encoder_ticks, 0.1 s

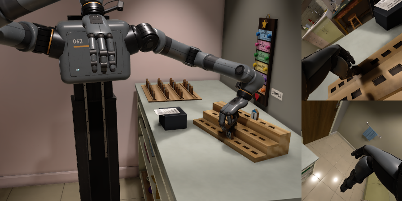R joints 91 55 -52 105 -108 97 -114, 505 -20 1240, 0 0 -100, 100 0 0, 96, tips 17 -13 122, 29 106 123, 6 107 125, -18 107 121. L joints -32 62 26 102 100 -91 -94, 291 525 894, -1 7 -100, -10 99 7, 16, tips 15 -31 123, 25 -63 124, 6 -64 125, -14 -43 57. Torso joints 712. Base. Camera 1350 -136 1400, -91 27 -30, 29 96 -1
3080,2669,1456,3243,820,3155,749,96,17,-13,122,29,106,123,6,107,125,-18,107,121,1684,2754,2347,3212,3190,1013,978,16,15,-31,123,25,-63,124,6,-64,125,-14,-43,57,712,0,0,2048

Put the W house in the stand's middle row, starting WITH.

3081,2669,1457,3243,821,3156,749,96,17,-13,122,29,106,124,6,107,125,-18,107,121,1676,2758,2393,3203,3240,977,976,18,16,-29,123,25,-65,124,6,-64,125,-14,-41,62,711,0,0,2048
